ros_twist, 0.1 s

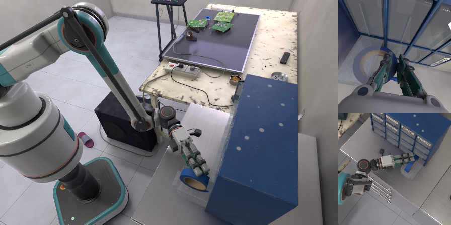R 481 -592 115, -14 -99 -3, -1 -3 100, 19. Camera 266 -771 704, 35 57 -74, 83 -56 -4

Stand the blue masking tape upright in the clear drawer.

twist: {linear: {x: 0.006, y: 0.009, z: -0.013}, angular: {x: -0.04, y: 0.05, z: -0.01}}
gripper: {position: 0.000}
